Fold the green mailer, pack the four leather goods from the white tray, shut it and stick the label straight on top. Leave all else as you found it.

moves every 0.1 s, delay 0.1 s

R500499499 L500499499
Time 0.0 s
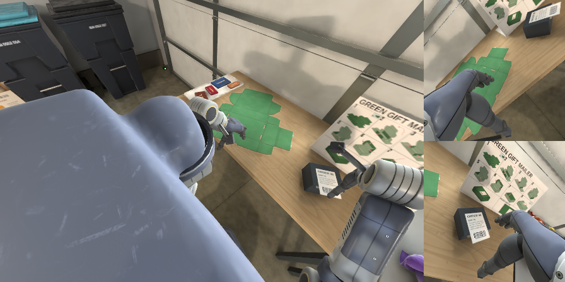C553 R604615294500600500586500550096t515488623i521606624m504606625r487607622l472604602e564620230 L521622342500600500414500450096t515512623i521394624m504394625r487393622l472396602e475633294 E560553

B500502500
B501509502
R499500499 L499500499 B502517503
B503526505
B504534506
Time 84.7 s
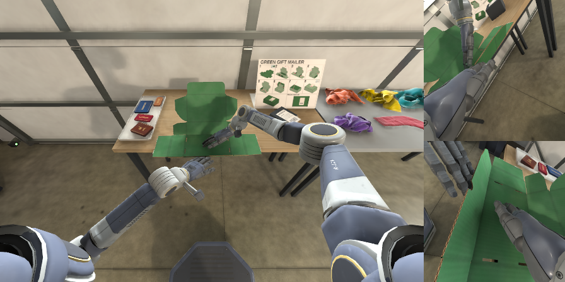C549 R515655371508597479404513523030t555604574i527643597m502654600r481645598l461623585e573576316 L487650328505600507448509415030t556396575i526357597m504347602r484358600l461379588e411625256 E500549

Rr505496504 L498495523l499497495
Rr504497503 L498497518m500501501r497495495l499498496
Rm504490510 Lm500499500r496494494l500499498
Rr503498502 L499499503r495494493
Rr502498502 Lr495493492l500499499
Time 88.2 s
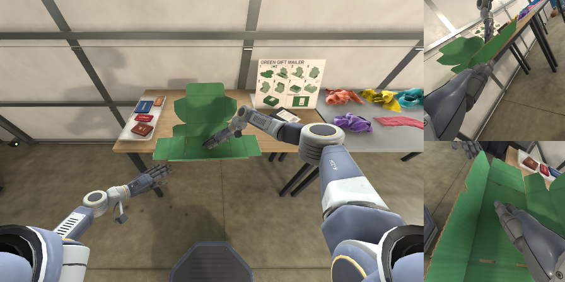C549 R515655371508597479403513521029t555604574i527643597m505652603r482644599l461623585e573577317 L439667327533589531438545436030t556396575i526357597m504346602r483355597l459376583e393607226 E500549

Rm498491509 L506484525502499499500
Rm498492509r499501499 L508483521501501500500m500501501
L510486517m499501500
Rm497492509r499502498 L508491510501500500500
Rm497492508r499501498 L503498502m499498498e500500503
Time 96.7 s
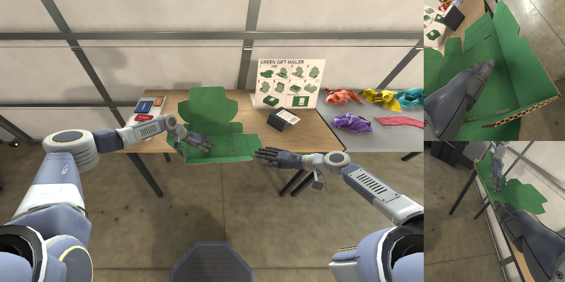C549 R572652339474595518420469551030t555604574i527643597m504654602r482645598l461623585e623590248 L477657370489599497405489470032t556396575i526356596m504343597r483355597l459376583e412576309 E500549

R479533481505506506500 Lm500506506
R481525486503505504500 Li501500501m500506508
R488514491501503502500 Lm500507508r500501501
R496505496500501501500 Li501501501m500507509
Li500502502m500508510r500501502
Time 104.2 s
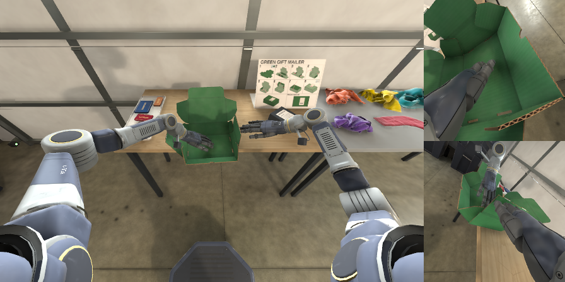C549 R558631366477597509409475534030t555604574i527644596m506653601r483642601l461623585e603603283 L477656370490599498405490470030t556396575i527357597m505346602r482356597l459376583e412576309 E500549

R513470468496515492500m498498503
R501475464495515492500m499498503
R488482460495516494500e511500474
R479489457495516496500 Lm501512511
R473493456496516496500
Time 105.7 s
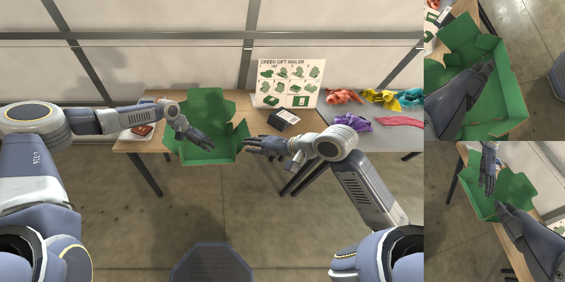C549 R549616328498600502437497577030t555604574i527644596m504653602r483642601l461623585e612606260 L479635354478597486408475470029t556396575i527357597m504348604r483356597l459376583e409556308 E500549

hold
hold
hold
B503500501
B513499504
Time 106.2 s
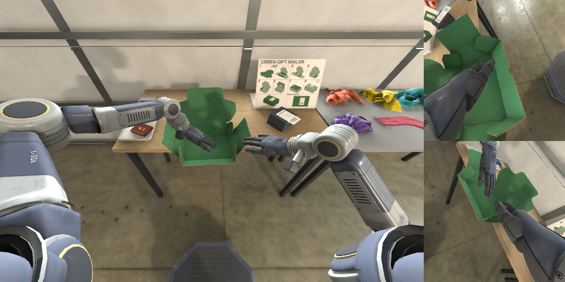C549 R549616328498600502436497577030t555604574i527644596m504653602r483642601l461623585e612606260 L479634353478596485408474470029t556396575i527357597m504347602r483356597l459376583e409554308 E500549

B525498507
B536497510
L500502503 B543496512
B544496513
B538497512
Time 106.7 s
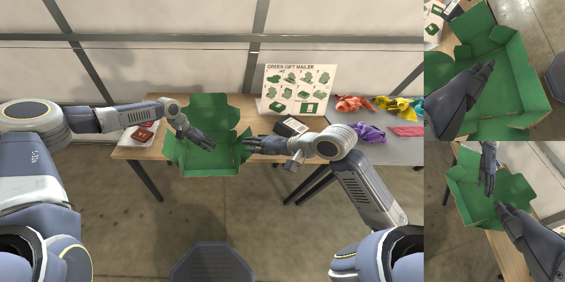C549 R549616329498600502436497577030t555604574i527644596m504653602r483642601l461623585e612606257 L479634353478596484408474470029t556396575i527357597m504347602r483356597l459376583e409555306 E500549

B528498509
B516499504
hold
hold
hold
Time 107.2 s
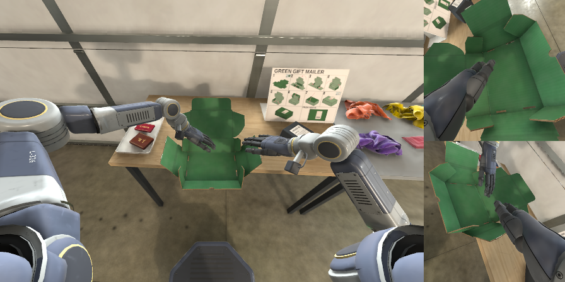C549 R549616328498600502437497577030t555604574i527644596m504653602r483642601l461623585e612606259 L479633352478596485408474470029t556396575i527357597m504347602r483356597l459376583e408554307 E500549

hold
hold
hold
hold
hold
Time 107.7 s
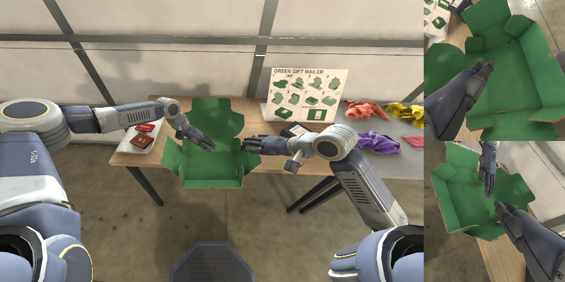C549 R549616328498600502436497577030t555604574i527644596m504653602r483642601l461623585e612606259 L479634353478596484408474470029t556396575i527357597m504347602r483356597l459376583e409554308 E500549

Ri499499501r500504495
Rt511492505i499495506m500498502
Rt523467521i497488513m500488511r501498502l500498502
Rt514437539i496473522m500471519r502484513l503495506
Rt480415545i496472520m499466519r503475517l506491510
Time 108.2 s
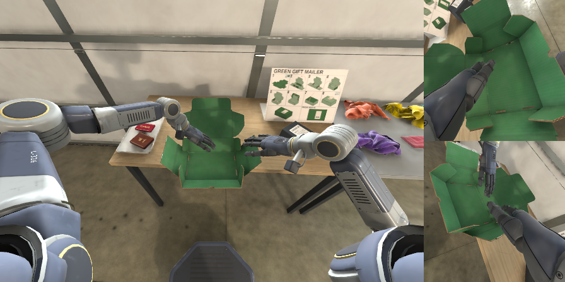C549 R549616328498600502436497577040t573587586i525636605m504646609r483640603l461622586e612606260 L479634353478596485408474470029t556396575i527357597m504347602r483356597l459376583e409554308 E500549

Rt441414530i497480512m499469512r503474514l510485514
Rt449443512i498486506m500482505l508489510
Rt466470499i499493503m500489502r501491503
Rm500495500r501494501l502496503
R498500499t493504500i500496501m500493500r501492501l501495503 L499501498
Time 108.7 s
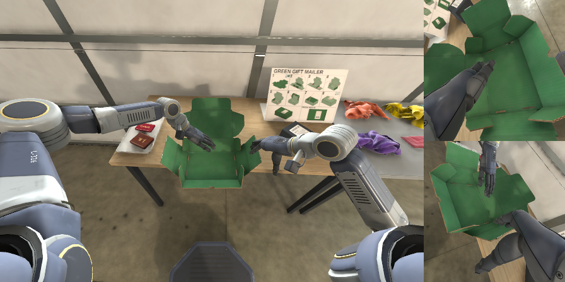C549 R549616328498600502436497577096t520490624i521604625m504608626r487610621l471606601e612606260 L479634353478596485408474470029t556396575i527357597m504347602r483356597l459376583e409554308 E500549

R489500499499504500500t497511501i500488501m500487500r501486500l501491505 L493506495500502501500
R478500499499509499500t498513501i500487501m500488500r500488500 L486513492500504502500
R467501498498513498500t500505500i500495500m500490500r500489500l501494503 L478521488499506503500
R460502497497516498500t500503500i500497500r500495500 L475525486499507504500
R457503497497517499500t500504500m500499500l500497501 L480525488500506503500e494509496
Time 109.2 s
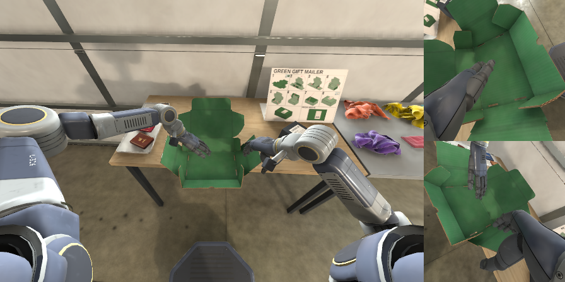C549 R538616328500600500449500586077t515501625i521593626m504593625r488593622l472596607e610605268 L472641349473595485407470477029t556396575i527357597m504347602r483356597l459376583e406557306 E500549

R457504496498518499500t500518500i500490500m500496500 L488522492500504502500e498508499
R459507493500518500500t500503500i500500499m500499500l500498501 L495520496e501510501
R461512491502518500500t501515499i500493500m500494500 L499518498
R464518488504518501500t500491500i500504500m500501500e462507525 L500511499
R468521486506517501500i500503500 Lm499503504
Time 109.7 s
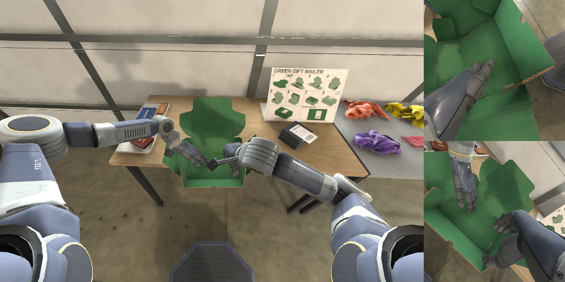C549 R516621325501600499480501598058t516514625i521586626m504588625r488592622l472593608e593604292 L468651347472595487407470481032t556396575i527357597m505342596r483355597l459376583e404562305 E500549

R475519487506513501500t499489500 Lm499506507r500501502
R482515491505509501500t500495499 Lm499507509r500501502
R491508495503505501500 Lm498508510
Lm498508510r499500501
Lm498507509
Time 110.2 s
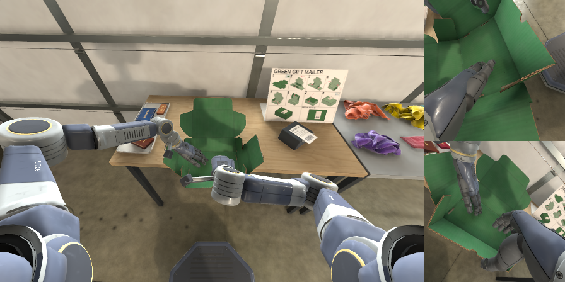C549 R506629320500600507499493600073t515503624i521591625m504591625r488592622l472593608e579610297 L468652347473596488406471481032t556396575i527357597m505342596r483355597l459376583e404563305 E500549

R500499500500500500500 Lm498508510
Lm498509510r500502502
Lm498509510r500503503
Lm498510511
Lm498511512r500500499
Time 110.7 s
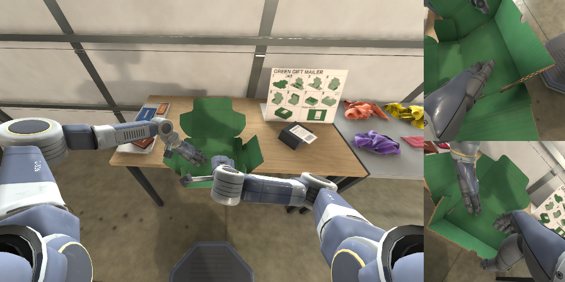C549 R506629320500600507499493600073t515503624i521591625m504591625r488592622l472593608e578610297 L468652347473596488406472481031t556396575i527357597m505343598r482356599l459376583e403564305 E500549

R501500499 Lr500499498
Lm497511512r499498497
Lm497512513
Lr500499500
R500500500 Lm498513514
Lm498514514r501501501
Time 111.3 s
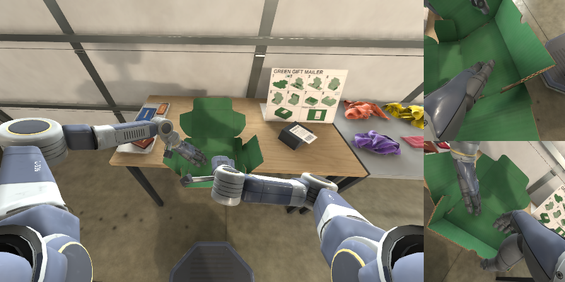C549 R506629320500600507499493600073t515503624i521591625m504591625r488592622l472593608e578610297 L468651347474596488406472482031t556396575i527357597m504344599r482354596l459376583e403564305 E500549

R502505500 Lm498514514
R506515499501500500500 Lm498515514
R508524499502499500500e518504486 Lm498514514
R508530499502499500500e520503485 Lm498514514
R506533500e516504485
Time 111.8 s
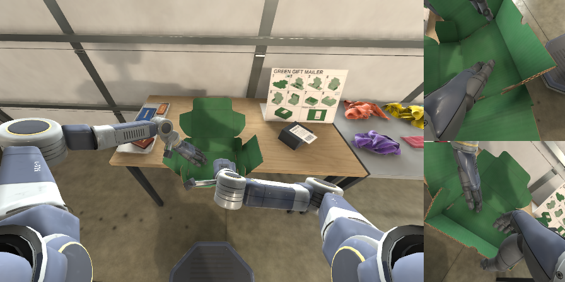C549 R508635321500600509498491600073t515503624i521591625m504591625r488592622l472593608e583611293 L468651347474596488406472481030t556396575i527357597m504346601r483355597l459376583e403564305 E500549

R502533501501500500500e511504487
R500525504 Lm498514513
R500511509 Lm498514513
R500499512
R499491514499500500500
